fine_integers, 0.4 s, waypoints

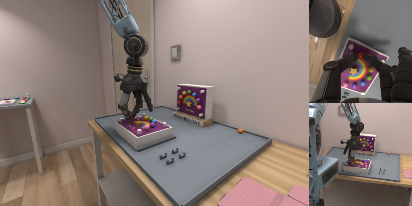R 671 56 96, -8 15 -99, 82 57 2, 14, tips 0 -20 176, 30 111 168, 0 17 178, -30 111 168. Camera 521 -548 280, 39 90 -22, 92 -40 -1
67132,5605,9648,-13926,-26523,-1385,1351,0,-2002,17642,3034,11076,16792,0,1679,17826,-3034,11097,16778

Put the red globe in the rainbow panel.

67154,5575,8803,-13933,-26533,-1397,18,0,-1619,17532,3034,11070,16798,0,1155,17658,-3034,11089,16786
